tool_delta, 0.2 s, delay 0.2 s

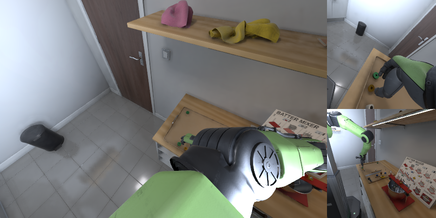R 161 744 256, 1 100 1, -76 0 65, 34, tips 15 22 124, 24 71 126, 6 72 125, -10 40 66. Base. Head -41 53. Camera 824, 0 80 61, 100 0 0

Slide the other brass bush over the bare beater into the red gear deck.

R501501516499501512500t500500500i500500500m500500500r500500500 B500500500 E500500
